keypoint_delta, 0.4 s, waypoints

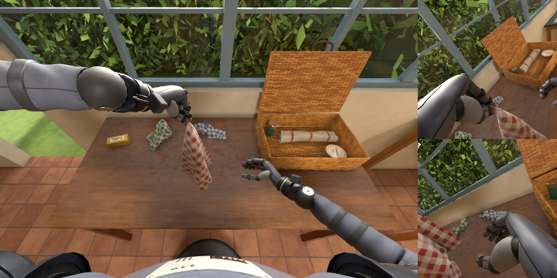R 150 588 300, -92 38 14, 15 0 99, 35, tips 15 21 125, 21 72 125, 4 72 126, -12 72 121, -27 74 109. L -64 327 330, 28 96 7, -50 20 -84, 0, tips 13 -40 125, 21 -50 125, 4 -47 125, -12 -47 122, -27 -49 109. Base. Head 0 52. Camera 799, 0 79 62, 100 0 0

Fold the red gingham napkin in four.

R500500500t500500499i500500500m500500500r500500500l500499500 L500500500498501496502499504t503480492i498511496m500505498l500500500 B500500500
